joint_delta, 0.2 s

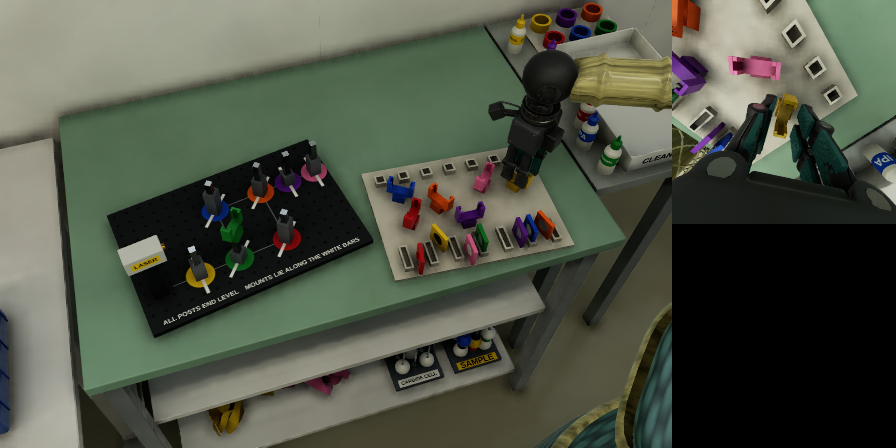R joints 123 64 60 116 102 85 30, 642 -347 863, 0 -1 -100, 31 -95 1, 30. Torso joints 460. Camera 82 354 1849, 51 -27 -81, -49 -87 -1

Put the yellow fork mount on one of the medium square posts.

R493501495502492490501500
